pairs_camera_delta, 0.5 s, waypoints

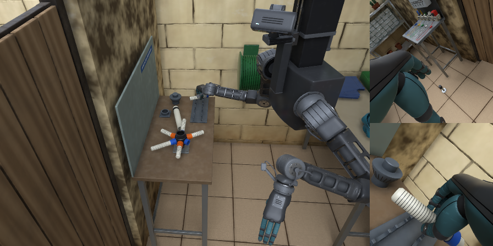R 109 -193 2068, -2 53 85, -36 -80 49, 21, tips 16 29 125, 21 66 125, 4 65 125, -13 64 121. L 280 348 973, 0 79 61, 45 -55 71, 96, tips 15 12 123, 21 -106 124, 4 -106 125, -13 -107 122. Base. Camera 2054, -4 -78 -62

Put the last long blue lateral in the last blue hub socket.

R: position x=-1 y=+73 z=-124 rotation rx=-8.9 ry=-23.2 rz=-26.0 grip=-15 thumb thumb_x=+0 thumb_y=+18 thumb_z=-6 index index_x=+0 index_y=-11 index_z=-3 middle middle_x=+1 middle_y=-4 middle_z=-1 ring ring_x=+0 ring_y=-3 ring_z=-1 | L: position x=+0 y=+0 z=+0 | base forward=+0 left=+0 turn_left=+0.0
